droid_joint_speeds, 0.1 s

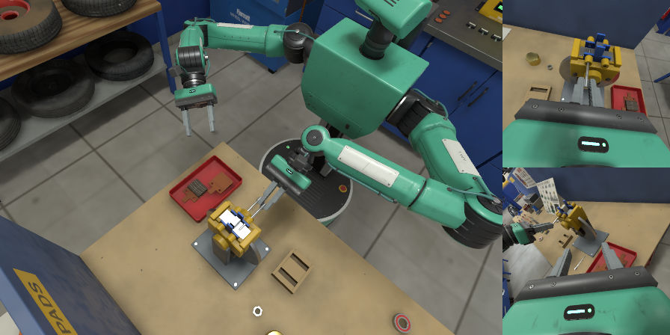R joints 66 64 -46 117 -85 50 15, 594 -208 273, 53 73 -44, 67 -67 -30, 60. L joints 110 31 -99 119 -130 81 93, 622 66 241, 82 -2 -57, -2 -100 1, 11. Torso joints 501. Base. Camera 902 182 909, -43 -28 -86, -66 74 9

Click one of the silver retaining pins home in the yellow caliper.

[0.00, 0.00, 0.00, 0.00, 0.00, 0.00, 0.00, 0.45, -0.06, -0.03, 0.00, -0.23, -0.03, -0.13, -0.13, 1.00, 0.000, 0.000, 0.000, 0.00]
